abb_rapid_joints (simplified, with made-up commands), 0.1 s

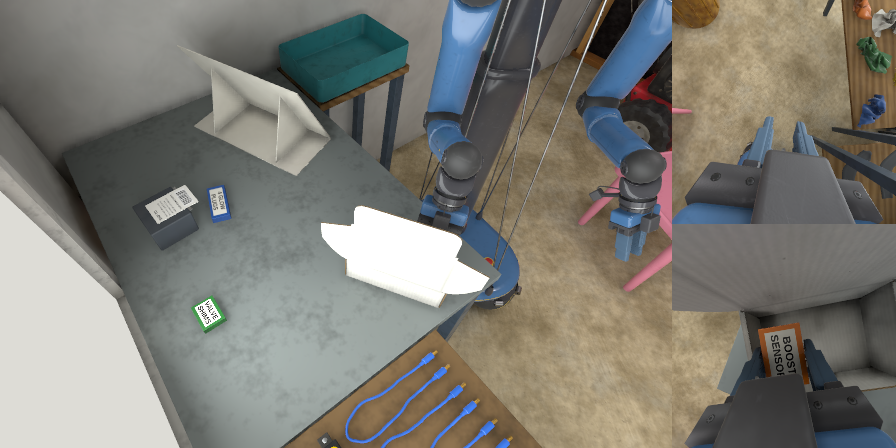R joints 9 -7 129 -6 -99 13, 438 -296 958, 37 -17 -92, -41 -91 0, 55. L joints -13 -15 125 -16 -85 32, 426 201 904, 45 18 -88, 36 -93 -1, 30. Torso joints 725. Base. Camera 906 -526 1720, -58 2 -81, 3 100 0
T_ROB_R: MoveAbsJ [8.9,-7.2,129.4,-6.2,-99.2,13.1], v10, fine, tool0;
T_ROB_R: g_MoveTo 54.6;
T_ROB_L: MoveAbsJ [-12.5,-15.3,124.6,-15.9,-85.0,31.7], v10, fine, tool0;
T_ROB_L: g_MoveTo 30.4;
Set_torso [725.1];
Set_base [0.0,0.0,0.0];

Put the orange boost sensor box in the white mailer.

T_ROB_R: MoveAbsJ [9.2,-9.6,124.7,-5.8,-92.0,13.2], v300, fine, tool0;
T_ROB_R: g_MoveTo 48.7;
Set_base [0.0,-0.1,0.0];
